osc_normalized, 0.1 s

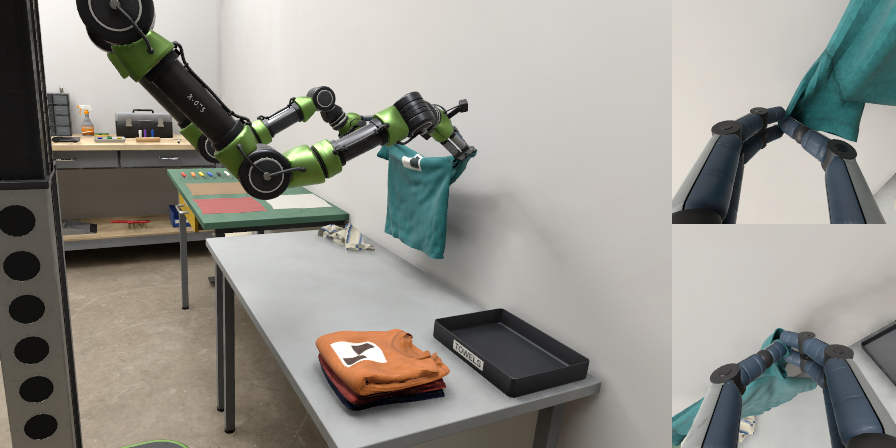R 862 -218 1229, 84 4 -54, -27 -83 -49, 0, tips 0 -6 143, 12 5 145, -12 6 145. L 863 208 1228, 99 0 -11, -11 -14 -98, 0, tips 0 5 143, 12 -7 145, -12 -7 145. Base. Camera 45 -1235 1372, 41 87 -27, 91 -41 5

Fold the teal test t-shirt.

[0.008, 0.000, -0.109, 0.004, 0.044, 0.005, 1.00, 0.000, 0.000, 0.000, 0.000, 0.000, 0.000, 0.000, 0.000, 0.000, 0.007, 0.001, -0.109, 0.006, 0.036, -0.007, 1.00, 0.000, 0.000, 0.000, 0.000, 0.000, 0.000, 0.000, 0.000, 0.000, 0.000, 0.000, 0.000]
